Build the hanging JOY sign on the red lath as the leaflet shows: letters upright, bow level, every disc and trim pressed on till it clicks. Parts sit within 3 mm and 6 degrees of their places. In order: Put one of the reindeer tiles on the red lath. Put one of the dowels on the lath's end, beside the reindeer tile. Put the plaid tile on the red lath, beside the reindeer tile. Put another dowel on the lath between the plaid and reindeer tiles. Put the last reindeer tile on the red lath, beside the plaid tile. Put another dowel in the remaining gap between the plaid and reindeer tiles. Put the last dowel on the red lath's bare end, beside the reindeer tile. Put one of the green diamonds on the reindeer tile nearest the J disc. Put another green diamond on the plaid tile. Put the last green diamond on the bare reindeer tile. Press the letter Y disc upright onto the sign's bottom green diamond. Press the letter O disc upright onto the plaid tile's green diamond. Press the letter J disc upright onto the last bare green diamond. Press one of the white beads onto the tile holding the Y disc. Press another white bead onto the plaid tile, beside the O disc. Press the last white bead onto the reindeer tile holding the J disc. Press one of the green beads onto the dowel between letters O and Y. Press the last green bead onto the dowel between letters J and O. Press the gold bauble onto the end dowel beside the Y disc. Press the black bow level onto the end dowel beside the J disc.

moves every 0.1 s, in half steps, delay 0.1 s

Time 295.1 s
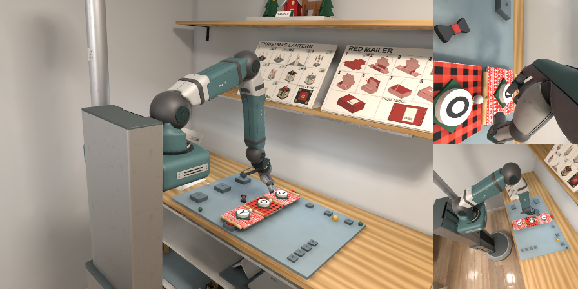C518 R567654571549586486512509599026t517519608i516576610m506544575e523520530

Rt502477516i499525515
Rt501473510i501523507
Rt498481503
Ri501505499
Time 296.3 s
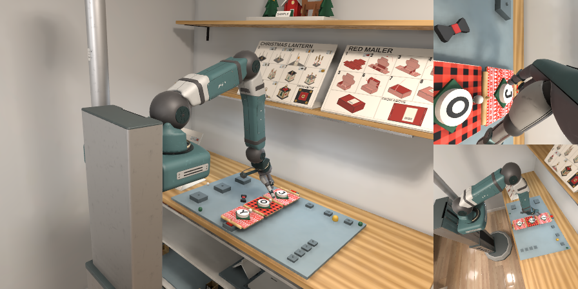C518 R566654571548587486513509599072t516488623i516605624m506544575e523519530

R491492489507548542500i500484501
R489498488510550538500t500511500i500489500
R488500486512552535500t500509500i500497500
R487504484513554531500t500503499i500495500
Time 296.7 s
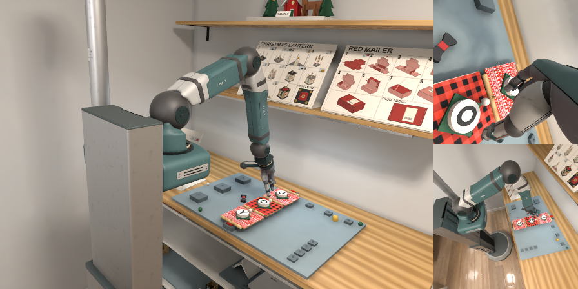C518 R563653568516597480543511590045t515505625i515587625m506544575e523516528

R485512482514556529500t500503500
R487518484514552525500t500503500
R491514489510534514500i500497500m500500499
Rt501512499i501489499m500500497
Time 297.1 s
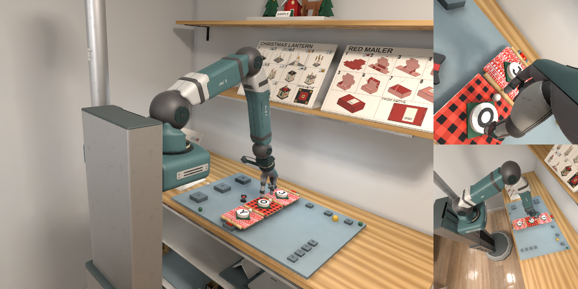C518 R560656565491599489570514570038t515510625i515583625m506544575e525517527

Rt500503500i500495500m500499500
R501500498500500500500t500498500i500503500
hold
R502500501
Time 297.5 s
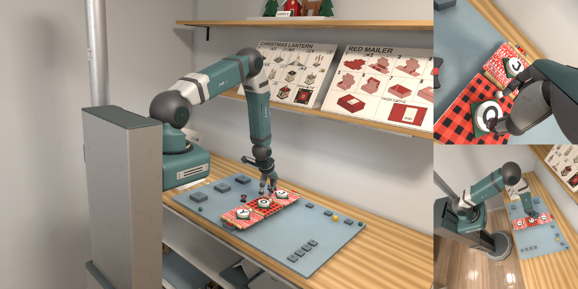C518 R559656565490599490572514568033t515513625i515579625m506543574e525517527

R500502500
R498508499
R500514497
hold
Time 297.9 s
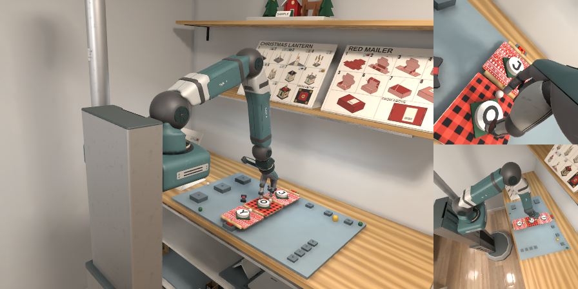C518 R559657565490599490572514568036t515511625i515582625m506543574e525519527

hold
R500500500
hold
R500502500
R498504499
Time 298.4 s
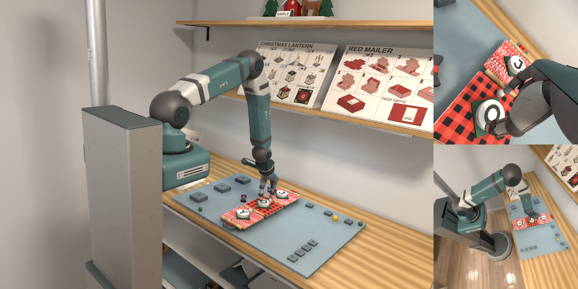C518 R559658565490599490572514568036t515511625i515582625m506543574e525519527

R497506498
R498510499
R500510500
R498514499
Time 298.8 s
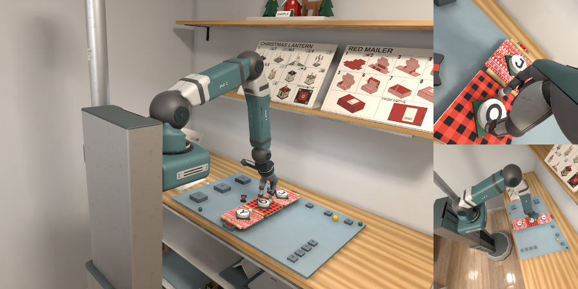C518 R559659565490599491572513568036t515511625i515581625m506543574e526520528

R498518499
R498520499i500503501
R498524496
R498528496i500505501
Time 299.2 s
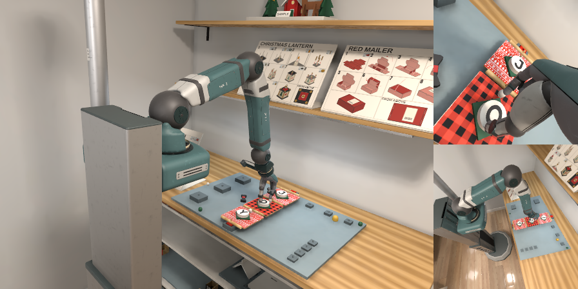C518 R560660565492599492572511568034t515511625i515578625m506543574e526521528

R496532495
Ri500508501
Ri500509501
Ri500511501
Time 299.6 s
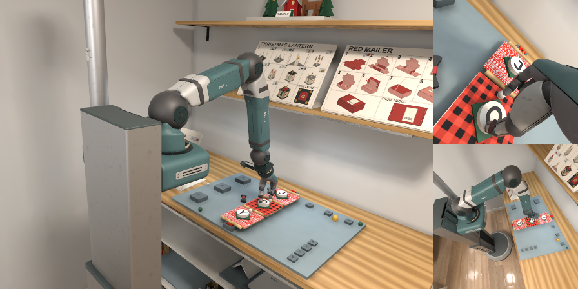C518 R560660565493600494572510568034t515511625i515577625m506543574e526521528

Ri500512501
Ri501512501
Ri501513501
Ri501514501
hold
Ri501515501
Ri501516501
Ri501516501
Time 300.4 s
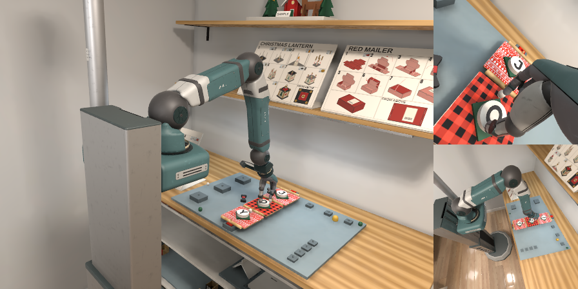C518 R559660565493600494572509568035t515511625i515579625m506543574e526521528

Ri501517501
Ri501517500
Ri501518500
Ri501519499
hold
Ri501519498
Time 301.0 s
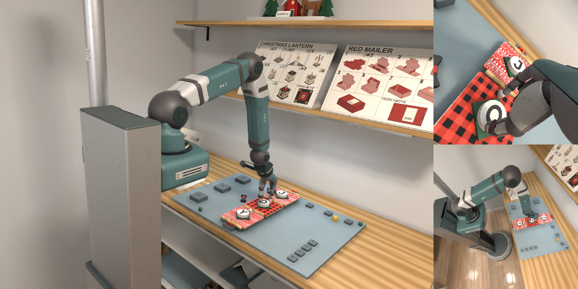C518 R559660565493600494572509568035t515511625i515580626m506543574e526521528

Ri501520498
hold
Ri500520499
hold
R500524497i500521499
R500516497i501521498
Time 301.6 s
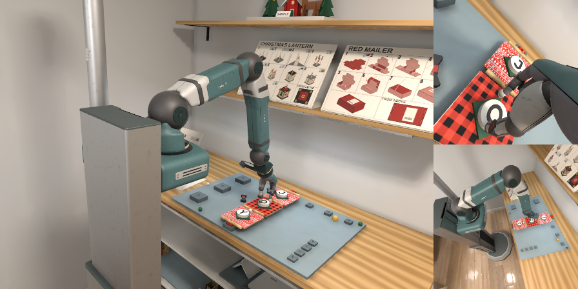C518 R559660565493600493572510568036t515511625i515582626m506543574e526521528

R503508500
R503498502
R503484502i500496500
R500474500i499488501
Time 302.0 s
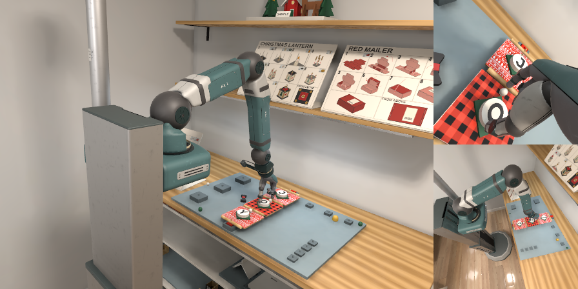C518 R559659565490599491572513568044t515511625i516598624m506543574e525519527

R500484497i499486501
Ri500491501
Ri500495500
hold
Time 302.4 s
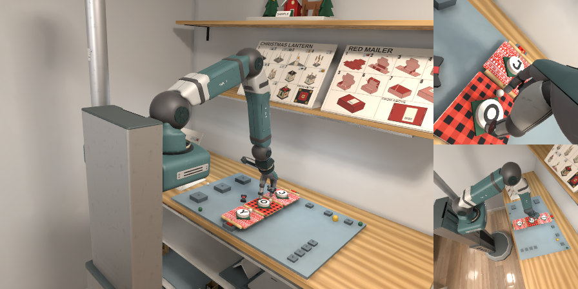C518 R559657565490599490572514568037t515511625i515583625m506543574e525518527

R498500499500502500500t500503500i500496500
R503500502505516506500t500510500i500488500
R509500504512532511500t500510500i500488500
R514500505515540513500t500510500i500488500
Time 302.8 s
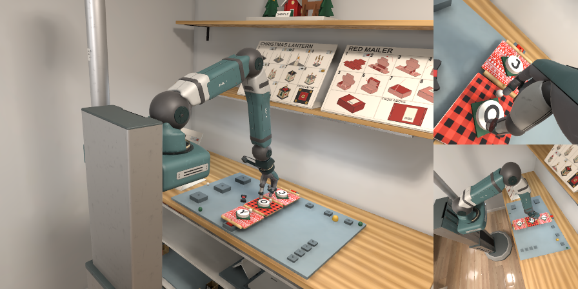C518 R560657565485599496578515560025t515518625i515573625m506543574e525518526

R512500504517542514500t500510500i500493500
R512502504518542513500t500509500i500495500
R512502504519540511500t500504500i500496500
R510504502521540508500t500501499
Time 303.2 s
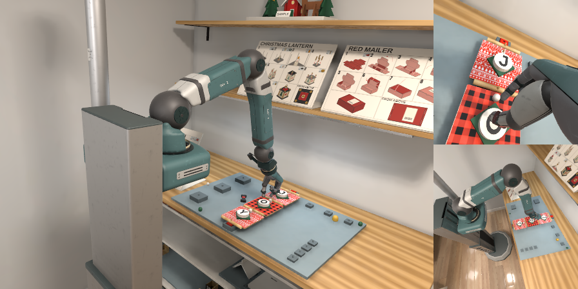C518 R562656567477596514592516537011t515528625i515566626m506543574e527519526

R509508501524540507500t501509497i501490497m500500498
R509510501525538506500t500504499i500496499m500501500
R509510501528538505500t500511497i501490497m500500498
R507510500530536502500t501515495i502487495m500500497
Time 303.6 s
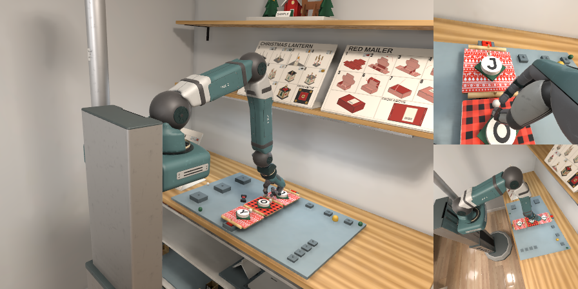C518 R564658568480591537598516513001t516534623i516558624m506543573e528522526

R504510501534534500500t499496502i499505502m500500501
R504510501536532498500
R503512500536528498500
R503508500524518497500t500496501
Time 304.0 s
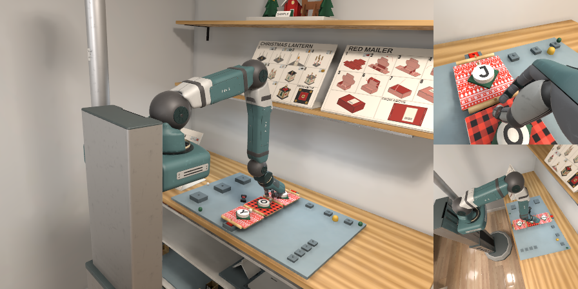C518 R565659569492578562599515494006t515532624i515562626m506543574e530529527

R501504498
R501500498503502500500
hold
R500500500
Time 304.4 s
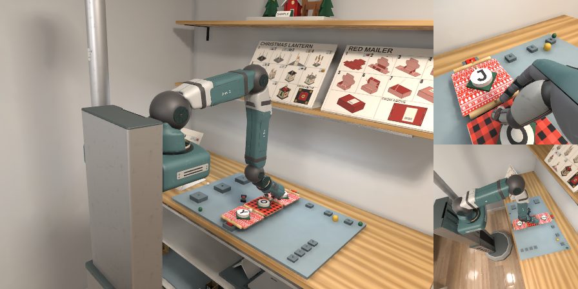C518 R565660569494575566599515492007t515531625i515563626m506544574e530531527

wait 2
R502508501
R502516501
R502518501
R500514500
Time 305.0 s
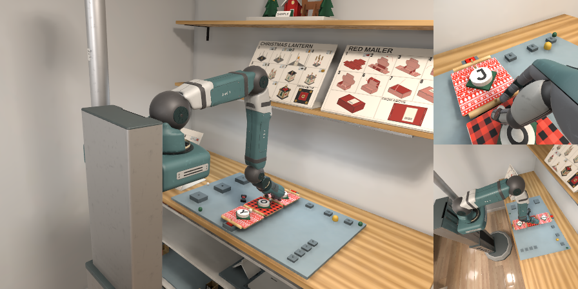C518 R566662570494575566599515492007t515531625i515563626m506544574e531533527

R500510500
R500508500
hold
Ri500501500
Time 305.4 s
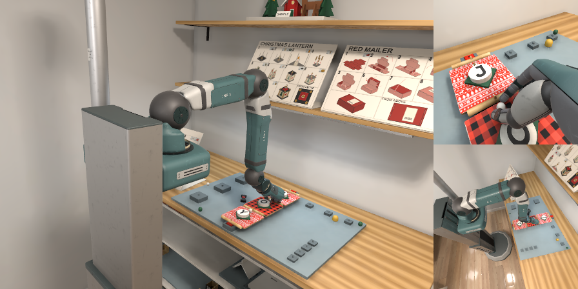C518 R566664570494575566599515492007t515531625i515562626m506544574e531535528

hold
Ri500502500
Rt500506500i500495500
hold
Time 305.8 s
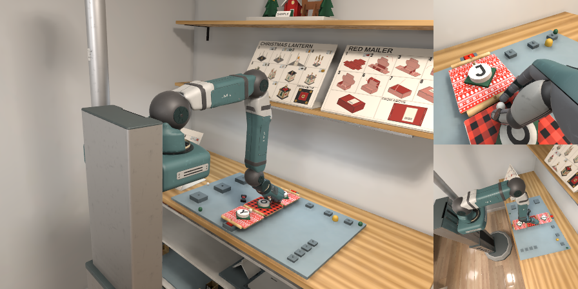C518 R566664570494575566599515492006t515532625i515562626m506544574e531535528

Rt500506500
Rt500502499
Rt501509497i502491497m500500499
Rt502515494i503484494m500500497
Rt502519493i503481492
Rm500500497
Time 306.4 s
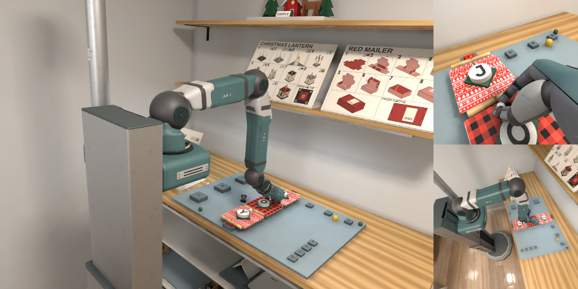C518 R566664570494575566599515492000t515536624i516558625m506544572e531535528

Rm500500497
Rm500500497
Rm500500497
hold
Rm500500497
hold
Rm500500497
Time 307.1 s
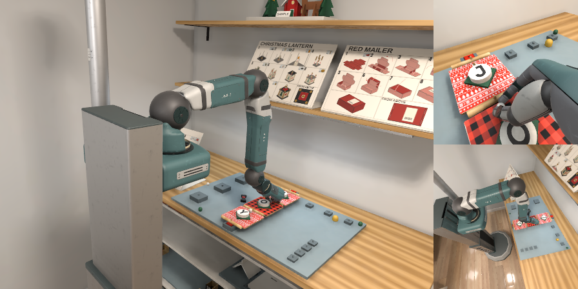C518 R566664570494575566599515492000t515536624i516557625m507544566e531535528

hold
Rm500501497
hold
R500498500
R500494500
hold
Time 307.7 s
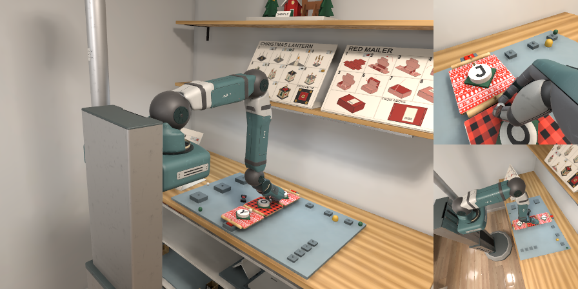C518 R566663570494575566599515492000t515536624i516556625m507545563e531534527

hold
hold
Ri502487495
Rt499506498i502492497m500500502
Rt498496500i500501500m500499504
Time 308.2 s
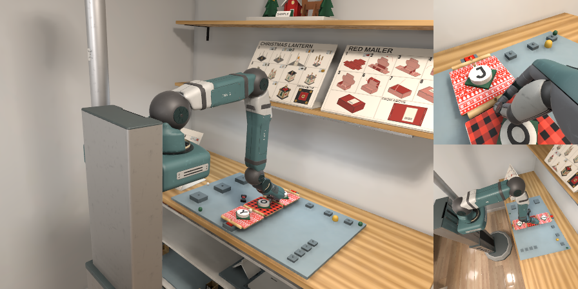C518 R566663570494575566599515492000t518542623i516554624m507545563e531534527

Rt498489502i499508501m500499509
Rt497488502i498510501m500499506
Rt497489502i498510502
Rt499496501i499504501m499500502
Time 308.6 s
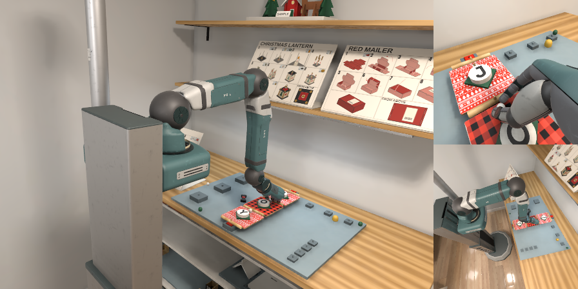C518 R566663570494575565599515492008t515530624i515563625m507544571e531534527

R500498500i500501500
Rt500501500i500499500m500500502
Rm500500502
Ri500499500m500500502
R500502500505504503500
R498506499509510504500t500501500
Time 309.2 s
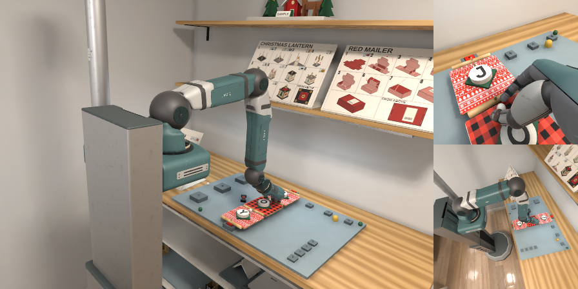C518 R566663570494575566598515491009t515530625i515564626m506543574e531534527

R500508497508508503500
R500508497
R500506500
R500506500
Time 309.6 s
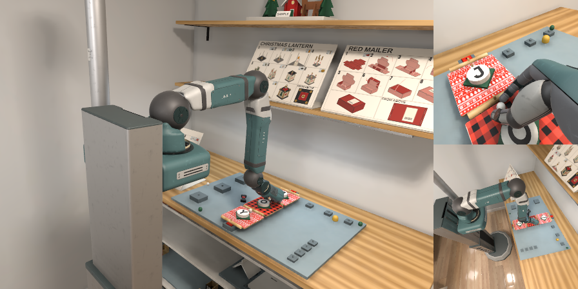C518 R566664569496572569598517488007t515530625i516562625m506543574e531536528

Ri499502500
hold
R499504502i499503501
R499504502499500502500i499504501
hold
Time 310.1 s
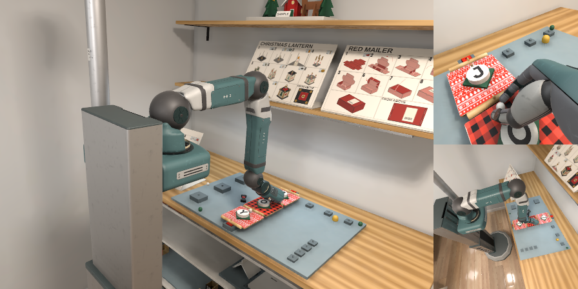C518 R566664570496572569598517488007t515530625i516561625m506544574e531536528

Ri499505501
Rt500507500i500499501
Ri500498501
Rt500507500i500497501
Rt500501499i500497500
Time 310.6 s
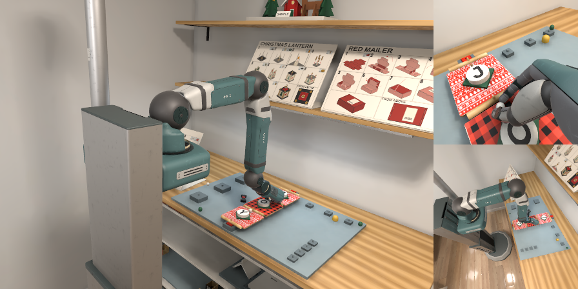C518 R566664569496572569598517488003t515533625i516560626m506544574e531536528

Rt501510497i501494498m500500499
Rt502517494i502487495m500500497
Rt502522492i503483493
Rm500500497
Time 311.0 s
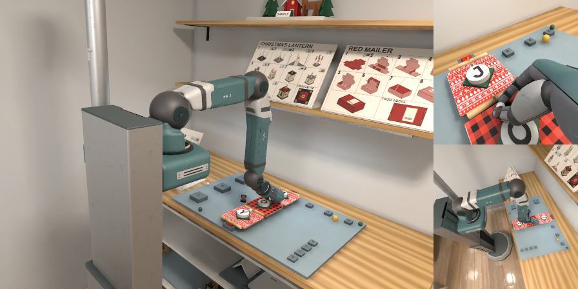C518 R566664570496572569598518488001t515535625i517558625m506544572e531536528

Rm500500497
Rm500500497
Rm500500497
hold
Rm500500497
hold
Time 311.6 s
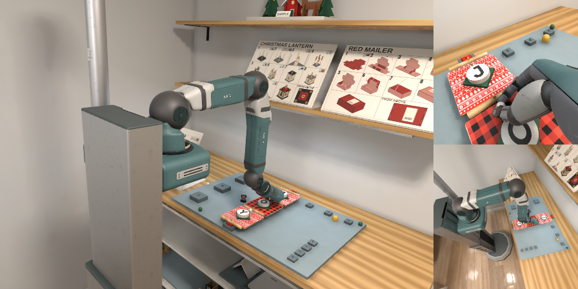C518 R566664570496572569598518488001t515535625i517558625m506544566e531536528

Rt502520493m500500497
hold
R500500500
R500496500m500501498
hold
Rt503517494i501486494
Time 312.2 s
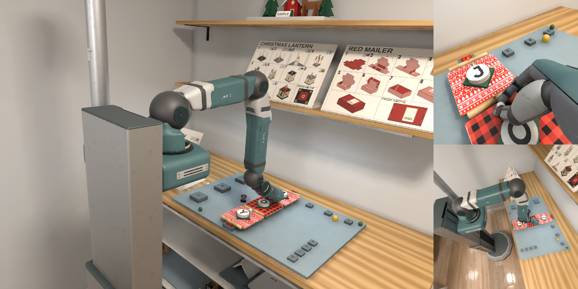C518 R566664570496572569598518488000t515536625i518558625m506544563e531535528

Rt503511497i500492497
Rt503509498i500493498
Rt502507498i500495498
Rt500503499i500498499
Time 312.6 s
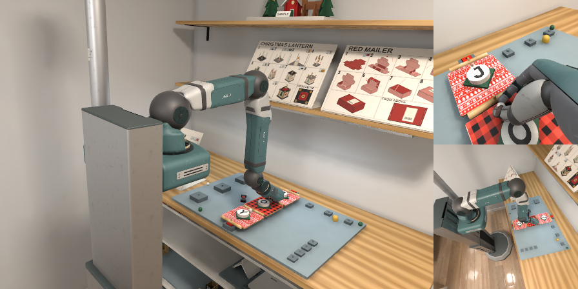C518 R566664570496572569598518488001t515535625i516559625m506545562e531535528

R500500500t500499500i501500500
Rt500497500i500502500
Rt500496500i500504500
hold
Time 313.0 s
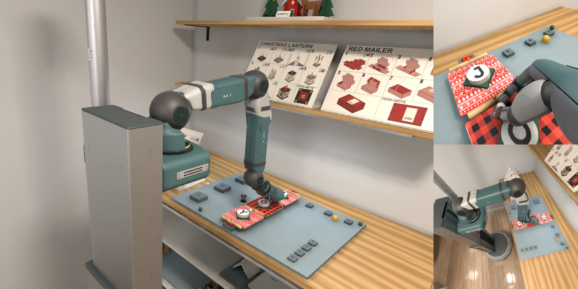C518 R566664570496572569598518488005t514532625i517561625m506545562e531535528

Rt500497500i500502500m500500501
Ri499500500m500499506
Ri499500500
Rm500500503
Rm500500502
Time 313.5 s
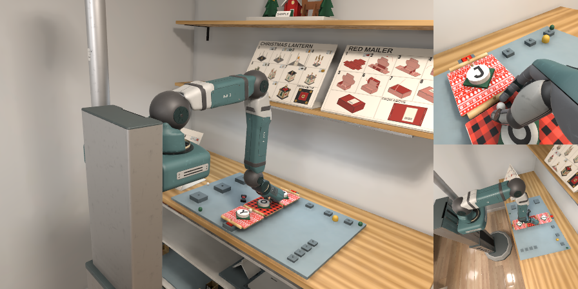C518 R566664570496572569598518488009t514530625i516563625m506544568e531535528

Rm500499503
hold
R500496500t501498499i500502500m500500502
R495476504m500500502
R486456510500496500500i499502500m500500502
R450460533498486499500m500500502
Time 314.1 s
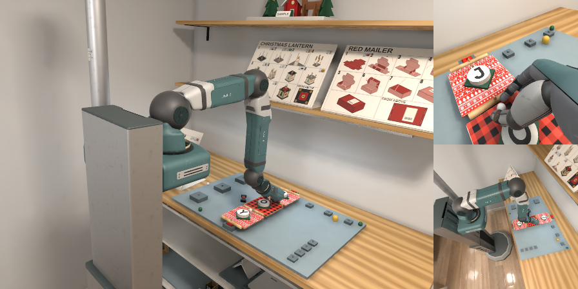C518 R565661570495572569598518488010t515528624i516564625m506543571e530531528

R416476558497474498500m500500502
R397490574495468497500m500501502
R392494578495468497500
R391496575497468498500
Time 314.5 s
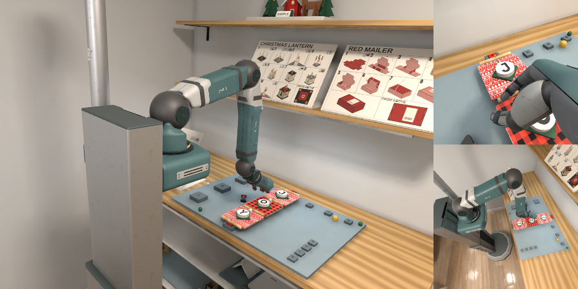C518 R548656582485574565599516505011t515528624i515565625m507543574e519527536

R391498575497468498500
R390502577497468498500
R389504579498468496500
R389504576500468497500
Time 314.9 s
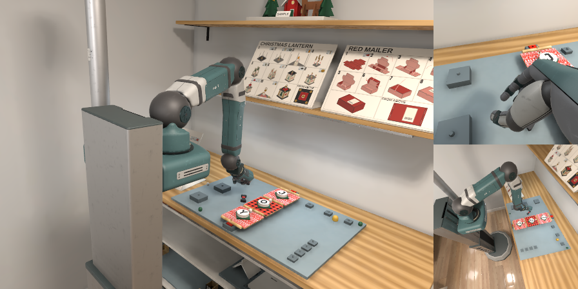C518 R526656597472576558595514527011t515528624i515565625m507544574e506527545

R390508574500470497500
R391516575500470497500
R400524569500472497500
R436518543
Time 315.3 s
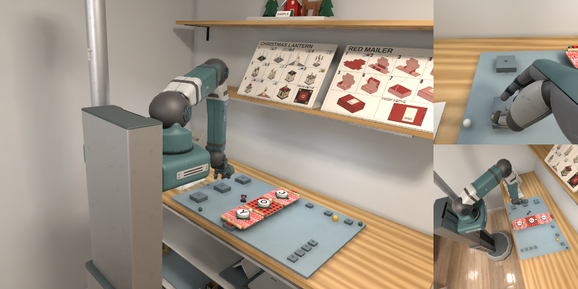C518 R504659612462578551588512547011t515528624i515565625m507544574e492531552

R474506516500494500500
hold
hold
R492522514500498500500
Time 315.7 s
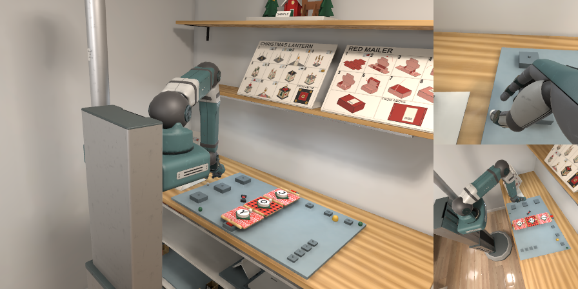C518 R498660615460578549585512551011t515528624i515565625m507544574e490532553

R486542527500496500500
R490544522
R496530509
R500522500
